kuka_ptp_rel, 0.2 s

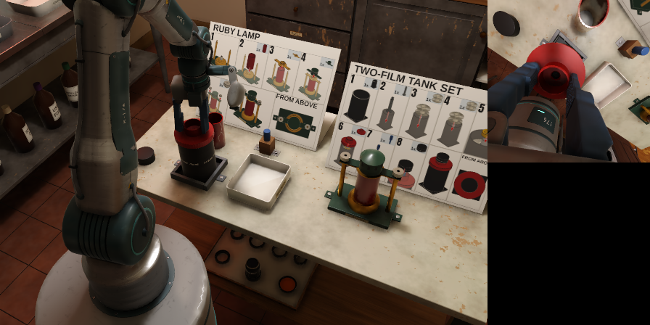R joints -13 19 120 0 41 168, 464 104 170, 0 0 -100, 43 -90 0, 50. Torso joints 243. Base. Camera -276 -473 945, 61 37 -70, 49 -87 -5

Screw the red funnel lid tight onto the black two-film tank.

PTP_REL {A1 0.15, A2 -0.07, A3 -0.08, A4 -0.12, A5 0.16, A6 -0.49}
GRIP(63.6)
